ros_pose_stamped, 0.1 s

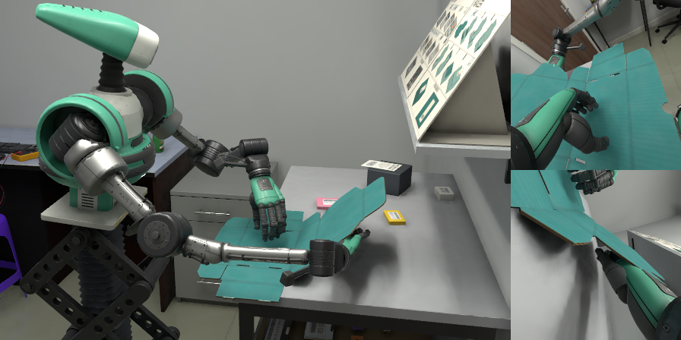R 671 -194 15, 57 36 -74, -13 93 35, 30, tips 55 104 75, 27 144 97, 5 153 102, -17 145 97, -39 120 89. L 428 -27 35, 1 -1 -100, -45 89 -2, 61, tips 15 -9 124, 21 -85 125, 4 -85 125, -12 -86 121, -28 -88 109. Base. Camera 594 -1384 636, -13 94 -30, 99 13 -1
right_pose: {position: {x: 0.6706, y: -0.1944, z: 0.0154}, orientation: {x: -0.007, y: 0.933, z: 0.191, w: 0.305}}
right_gripper: {position: 0.0297}
right_thumb: {thumb_x: 0.0554, thumb_y: 0.1037, thumb_z: 0.0749}
right_index: {index_x: 0.0271, index_y: 0.1437, index_z: 0.0968}
right_middle: {middle_x: 0.0045, middle_y: 0.1533, middle_z: 0.1020}
right_ring: {ring_x: -0.0174, ring_y: 0.1449, ring_z: 0.0973}
right_little: {little_x: -0.0391, little_y: 0.1201, little_z: 0.0889}
left_pose: {position: {x: 0.4278, y: -0.0275, z: 0.0354}, orientation: {x: -0.230, y: 0.973, z: -0.008, w: 0.002}}
left_gripper: {position: 0.0613}
left_thumb: {thumb_x: 0.0147, thumb_y: -0.0089, thumb_z: 0.1239}
left_index: {index_x: 0.0209, index_y: -0.0849, index_z: 0.1255}
left_middle: {middle_x: 0.0041, middle_y: -0.0854, middle_z: 0.1251}
left_ring: {ring_x: -0.0125, ring_y: -0.0860, ring_z: 0.1213}
left_little: {little_x: -0.0276, little_y: -0.0879, little_z: 0.1094}
base: {forward: 0.0000, left: 0.0000, turn_left: 0.000}

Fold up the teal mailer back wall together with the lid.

right_pose: {position: {x: 0.6698, y: -0.1941, z: 0.0156}, orientation: {x: -0.007, y: 0.933, z: 0.191, w: 0.305}}
right_gripper: {position: 0.0301}
right_thumb: {thumb_x: 0.0555, thumb_y: 0.1042, thumb_z: 0.0751}
right_index: {index_x: 0.0272, index_y: 0.1437, index_z: 0.0969}
right_middle: {middle_x: 0.0045, middle_y: 0.1530, middle_z: 0.1018}
right_ring: {ring_x: -0.0174, ring_y: 0.1450, ring_z: 0.0972}
right_little: {little_x: -0.0397, little_y: 0.1225, little_z: 0.0855}
left_pose: {position: {x: 0.4270, y: 0.0196, z: 0.0441}, orientation: {x: -0.302, y: 0.953, z: -0.017, w: -0.008}}
left_gripper: {position: 0.0626}
left_thumb: {thumb_x: 0.0153, thumb_y: -0.0078, thumb_z: 0.1239}
left_index: {index_x: 0.0209, index_y: -0.0854, index_z: 0.1255}
left_middle: {middle_x: 0.0041, middle_y: -0.0855, middle_z: 0.1252}
left_ring: {ring_x: -0.0125, ring_y: -0.0859, ring_z: 0.1213}
left_little: {little_x: -0.0275, little_y: -0.0878, little_z: 0.1095}
base: {forward: -0.0002, left: 0.0001, turn_left: 0.000}
